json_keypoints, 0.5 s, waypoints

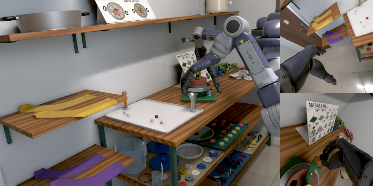R 473 -610 238, 1 1 -100, 2 -100 -1, 20, tips 14 28 124, 24 63 125, 6 63 125, -10 41 57, -21 41 52. L 322 350 308, 0 0 -100, -100 0 0, 96, tips 15 12 123, 21 -106 124, 4 -106 125, -13 -107 122, -28 -104 102. Base. Camera 198 1249 567, 36 -89 -27, -93 -35 -9
{"right": {"points": [472.4, -610.3, 357.8, 472.8, -589.9, 237.9, 473.4, -629.6, 237.7], "thumb": [14.3, 28.4, 124.1], "index": [24.0, 63.0, 124.9], "middle": [5.6, 63.2, 124.9], "ring": [-9.7, 41.2, 57.1], "little": [-21.5, 40.5, 51.7]}, "left": {"points": [322.4, 350.5, 427.9, 264.1, 350.4, 308.1, 380.1, 350.5, 307.8], "thumb": [15.0, 12.0, 123.1], "index": [21.1, -105.7, 124.2], "middle": [4.0, -106.2, 125.3], "ring": [-12.6, -106.9, 121.5], "little": [-28.2, -104.4, 102.2]}, "base": [0.0, 0.0, 0.000]}

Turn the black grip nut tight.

{"right": {"points": [473.1, -609.9, 359.0, 475.1, -597.7, 239.0, 470.3, -622.1, 239.0], "thumb": [15.2, 36.0, 122.6], "index": [23.5, 60.2, 124.4], "middle": [5.6, 60.3, 124.0], "ring": [-10.7, 42.5, 55.8], "little": [-21.6, 41.8, 50.5]}, "left": {"points": [322.2, 350.5, 428.0, 263.9, 350.2, 308.2, 379.9, 350.3, 307.8]}}
